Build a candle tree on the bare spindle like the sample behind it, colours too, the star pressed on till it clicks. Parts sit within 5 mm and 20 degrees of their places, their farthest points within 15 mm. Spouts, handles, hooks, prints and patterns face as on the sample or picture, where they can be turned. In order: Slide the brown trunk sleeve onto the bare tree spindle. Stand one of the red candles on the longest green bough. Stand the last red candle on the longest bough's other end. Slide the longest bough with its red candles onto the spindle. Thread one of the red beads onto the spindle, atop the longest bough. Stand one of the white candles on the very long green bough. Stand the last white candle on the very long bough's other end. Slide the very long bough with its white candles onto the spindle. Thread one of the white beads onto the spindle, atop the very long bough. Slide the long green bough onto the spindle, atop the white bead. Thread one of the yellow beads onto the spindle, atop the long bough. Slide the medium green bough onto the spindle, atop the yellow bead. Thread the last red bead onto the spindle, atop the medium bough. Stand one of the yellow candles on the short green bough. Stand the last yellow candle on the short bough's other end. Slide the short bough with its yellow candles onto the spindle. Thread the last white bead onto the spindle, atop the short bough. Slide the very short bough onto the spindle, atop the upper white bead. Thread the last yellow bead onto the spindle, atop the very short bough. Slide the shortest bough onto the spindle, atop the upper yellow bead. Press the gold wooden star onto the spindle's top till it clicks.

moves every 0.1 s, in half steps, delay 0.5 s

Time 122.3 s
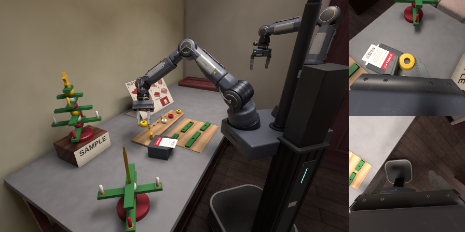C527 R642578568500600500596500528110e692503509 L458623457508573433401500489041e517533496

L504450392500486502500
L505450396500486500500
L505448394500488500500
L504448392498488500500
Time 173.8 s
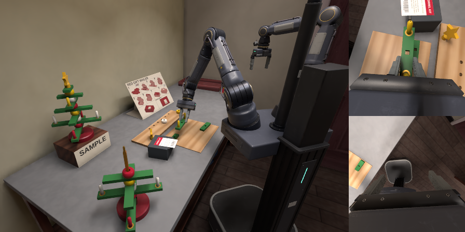C527 R642578568500600500596500528110e692503509 L509640496480582446406500535029e550520510

L463454399500488500500
L463454401500488500500e490480438
L461452399500486502500e492484440
L463454401498486502500
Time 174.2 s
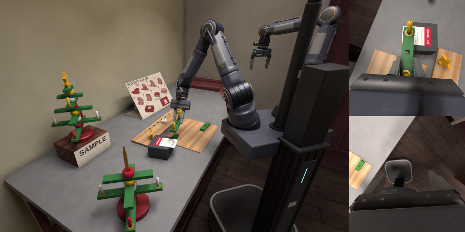C527 R642578568500600500596500528110e692503509 L501631475485582445403500526029e544513495

L463452399498486500500
L461452399498486500500
L461452397500486500500
L463454399500488502500
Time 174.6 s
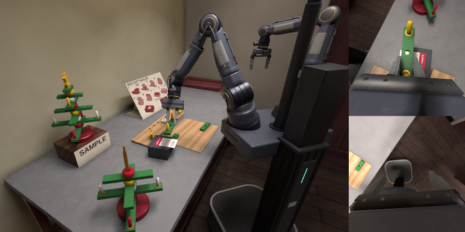C527 R642578568500600500596500528110e692503509 L492621454491582444401501516029e541508481

L463454401500488502500
L463452399498486500500
L463454401498486500500
L461454401500488500500
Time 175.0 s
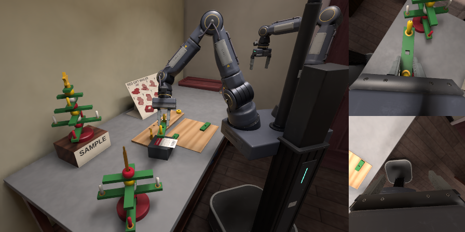C527 R642578568500600500596500528110e692503509 L483612433497582443400501506029e539507470

L461454401500488502500
L465454401500486502500
L467456407498488500500
L474464427498490500500
